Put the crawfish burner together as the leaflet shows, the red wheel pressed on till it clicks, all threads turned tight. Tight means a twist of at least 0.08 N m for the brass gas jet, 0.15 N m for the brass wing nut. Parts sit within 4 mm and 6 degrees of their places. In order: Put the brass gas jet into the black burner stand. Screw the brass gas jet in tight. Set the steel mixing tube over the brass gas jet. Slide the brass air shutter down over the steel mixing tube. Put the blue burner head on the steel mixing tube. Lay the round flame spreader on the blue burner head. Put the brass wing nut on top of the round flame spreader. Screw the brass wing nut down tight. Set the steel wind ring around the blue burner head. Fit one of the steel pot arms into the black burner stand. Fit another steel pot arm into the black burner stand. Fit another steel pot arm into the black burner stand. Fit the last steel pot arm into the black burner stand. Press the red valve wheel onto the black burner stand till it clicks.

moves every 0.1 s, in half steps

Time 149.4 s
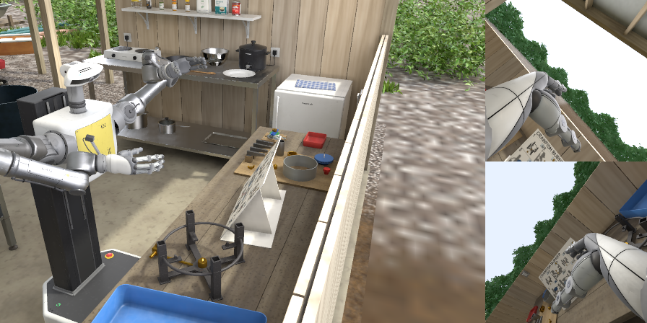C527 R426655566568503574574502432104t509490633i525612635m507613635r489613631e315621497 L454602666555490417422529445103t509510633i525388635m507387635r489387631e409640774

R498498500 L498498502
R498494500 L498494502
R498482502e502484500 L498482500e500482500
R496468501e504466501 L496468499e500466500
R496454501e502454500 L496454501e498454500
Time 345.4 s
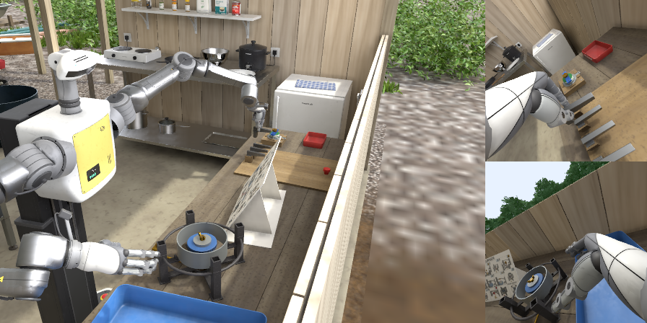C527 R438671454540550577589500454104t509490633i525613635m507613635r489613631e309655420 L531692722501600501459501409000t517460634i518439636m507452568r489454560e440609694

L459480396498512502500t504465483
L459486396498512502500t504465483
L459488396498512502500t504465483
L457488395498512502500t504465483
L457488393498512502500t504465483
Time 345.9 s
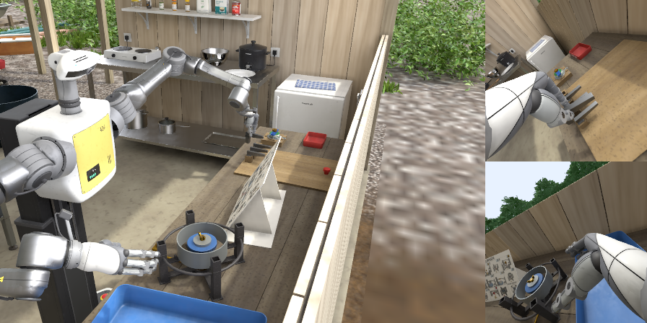C527 R438671454540550577589500454104t509490633i525613635m507613635r489613631e310655420 L520689695502600500449501414000t517460634i518438636m507451568r489453560e430604698

L459488394500512502500t504465483e496486497
L461488394500512502500t504465483e503484492
L459488394498512502500t504465483e508488491
L459490396498512502500t504465483e512488490
L459490396498512502500t504465483
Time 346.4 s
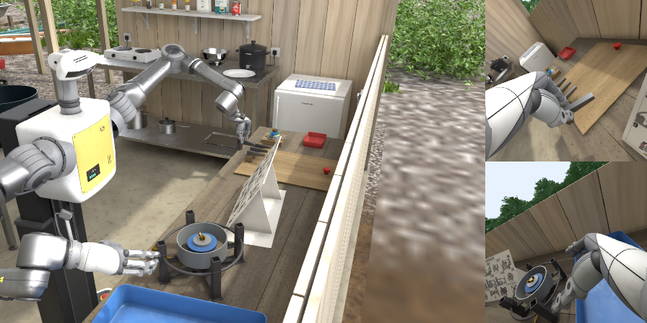C527 R438671454540550577589500454104t509490633i525613635m507613635r489613631e310655420 L509686668502600500440501420000t517460634i518439636m507451568r489453560e429601697

L459490394498512502500t504465483
L461488394500512502500t504465483i507535481
L461488396500512502500t504465483
L461488396498512502500t504465483e545476459
L459490396498512502500t504465483e551472452
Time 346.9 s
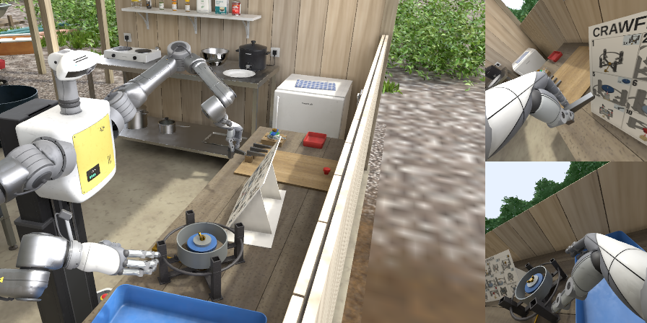C527 R438671454540550577589500454104t509490633i525613635m507613635r489613631e310655420 L499684640502600499432500427000t517460634i517439636m507451568r489453560e438597690

L459488396498512500500t504465483e554474446
L461488396498512500500t504465483e557476439
L463488396500512502500t504465483e560476431
L462488398500512502500t504465483e560476423
L462490398498512502500t504465483e557478416
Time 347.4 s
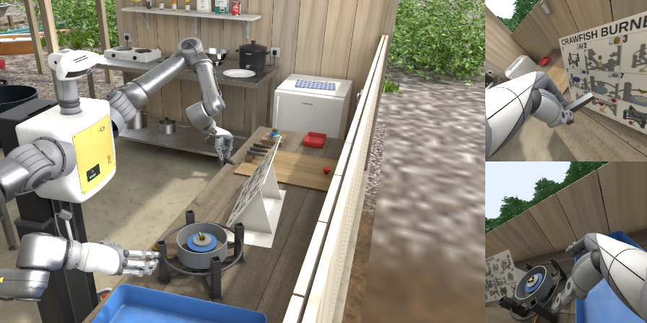C527 R438671454540550577589500454104t509490633i525613635m507613635r489613631e310655420 L489681612502600499424501435000t517460634i517439636m507451568r489453560e453590673

L462488398498512500500t504465483e554478410
L465488397498512500500t504465483e551480403
L465488397498512500500t504465483e547484400
L467488397498512502500t504465483e540486397
L466488399498512502500t504465483e532488396
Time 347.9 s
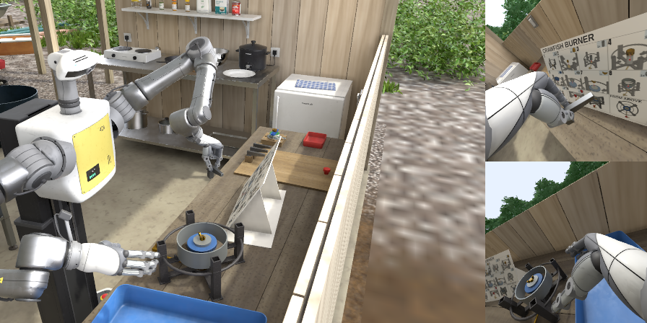C527 R438671454540550577589500454104t509490633i525613635m507613635r489613631e309655420 L481679587502600498418501442000t517460634i517439636m507451568r489453560e466584646

L468488399498512500500t503465483e526490395
L469488397498512500500t503465483e520492396
L471488398498512502500t503465483e511494398
L471488398498512502500t503465483
L472488400498512500500t503465483
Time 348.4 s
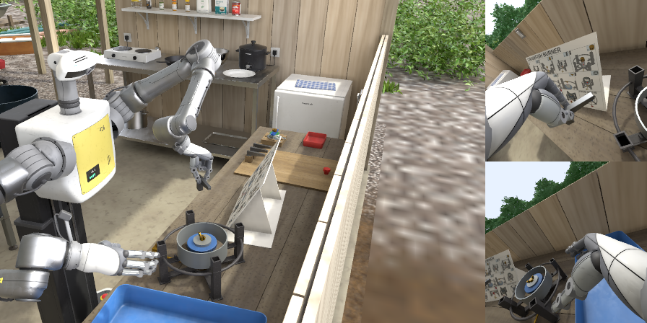C527 R438671454540550577589500454104t509490633i525613635m507613635r489613631e309655420 L472676556502600497412500453000t517460634i517439636m507451568r489453560e470582618

L472490400498512500500t503465483
L475496407498512500500t503465483
L478504415498510500500t503465483
L482512436498508500500t503465483
L489518460498506500500t503465483
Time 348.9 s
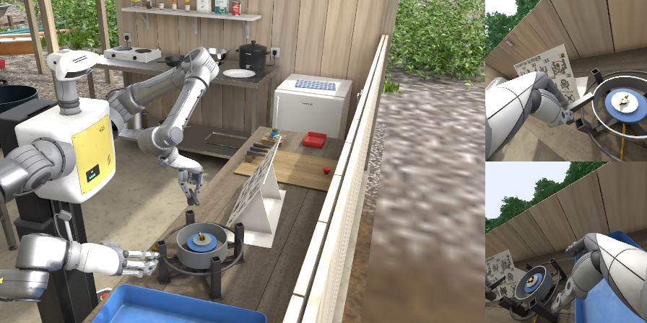C527 R438671453540550577589500454104t509490633i525613635m507613635r489613631e309654420 L466678534502600497408500460000t517460634i517439636m507451568r489453560e469584596

L495516481t503465483
L497510495t503465483
L498504502t503465483
L497500504t503465483
Lt503465483
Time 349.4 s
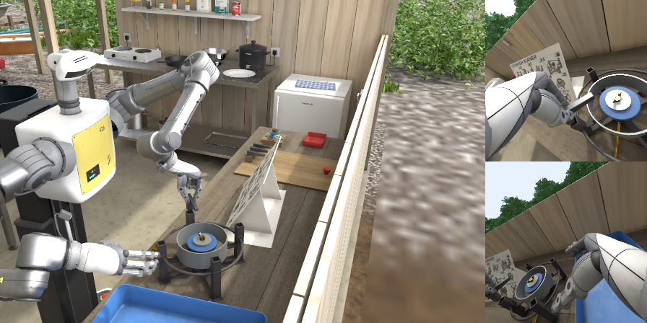C527 R438671454540550577589500454104t509490633i525613635m507613635r489613631e309654420 L465680532502600497408500461000t517460634i517439636m507451568r489453560e469587592

Lt503465483
Lt503465483
Lt503465483
L499498506t503465483
Lt503465483
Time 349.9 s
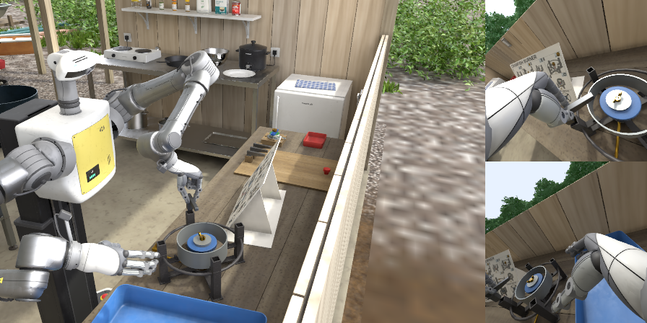C527 R438671454540550577589500454104t509490633i525613635m507613635r489613631e309655420 L465680533502600497408500461000t517460634i517439636m507451568r489453560e469587592

Lt503465483
Lt503465483
Lt503465483
Lt503465483
L497498504498500498500t503465483
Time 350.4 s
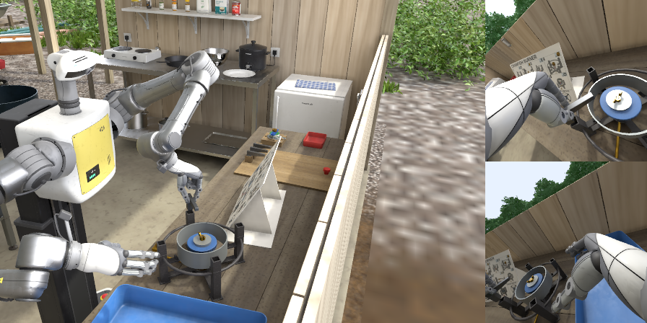C527 R438671454540550577589500454104t509490633i525613635m507613635r489613631e309655420 L465680533502600496408500461000t517460634i517439636m507451568r489453560e469587593

L497500504499500494500t503465483e492494485
L498504502501498492500t503465483
L496506501501498494500t503465483
L496508501t503465483
L497510504t503465483
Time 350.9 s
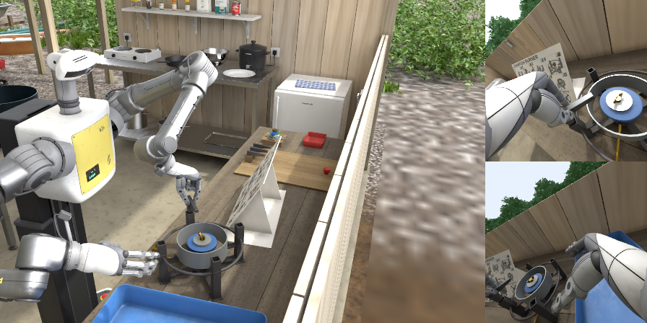C527 R438671453540550577589500454104t509490633i525613635m507613635r489613631e309654420 L465682533506600497408504460000t517460634i517439636m507451568r489453560e468586589

L499520504t503465483
L499532504t503465483
L498536502t503466483
L498530502t502465483
L498520502t502465483
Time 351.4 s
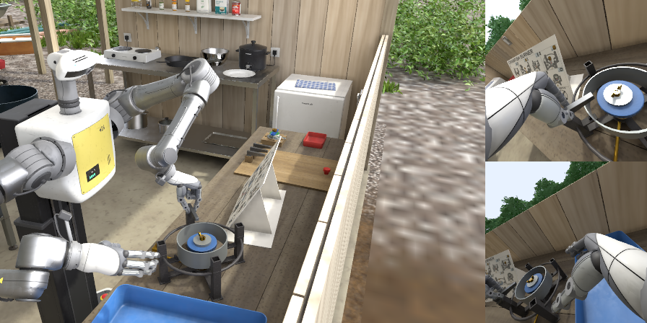C527 R438671453540550577589500454104t509490633i525613635m507613635r489613631e309654420 L465691533506600497408504460000t517460634i517439636m507451568r489453560e470592586

Lt502466483
Lt502466483
Lt502466483
L499498504t502466484
Lt501482494i504519493
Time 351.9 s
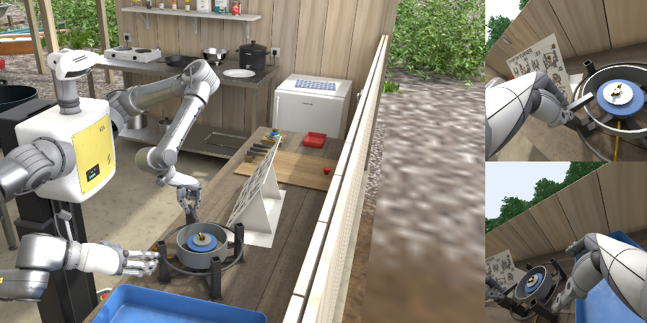C527 R438671454540550577589500454104t509490633i525613635m507613635r489613631e309654420 L465691533506600497408504460000t517460634i517439636m507451568r489453560e470592586

Lt500499500i500501500
L498496502t500501500i499500500
L500494502i498499500
L499480504t500500499i499500499
L499458506t500500499i500499499
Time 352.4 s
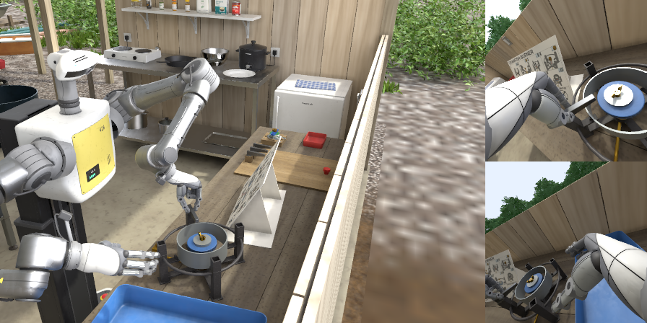C527 R438671453540550577589500454104t509490633i525613635m507613635r489613631e309654420 L465688533506600497408504460003t516463634i517436636m507451568r489453560e470591586

L504440525500498500500t499504499i499496499m500500501
L515436557500494500500t499507500i499493500m500499504r500502505
L526452586500490500500t499506500m500500505
L533474603500488500500m500502508r500501506e504478598
L534496609502486502500m499501505r500501506e504490598
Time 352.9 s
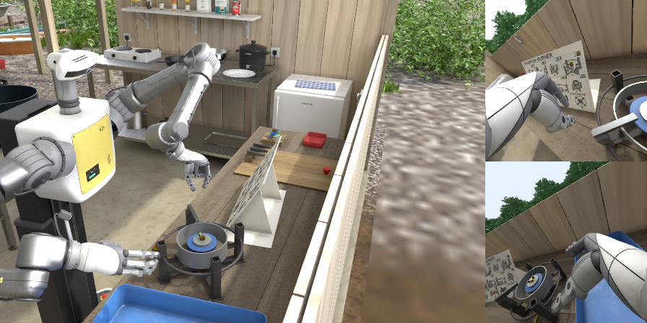C527 R438671454540550577589500454104t509490633i525613635m507613635r489613631e309654420 L472677551506600497412504454011t515469634i516430636m507452575r489455566e470582606

L534508609502486502500m499500504r500501505
L534514609502488500500i500501500m500500502r500501504
L534514609502488500500m500500502r500501502
L532516609502486500500m500500502
L534516611502486500500m500500502e484512597
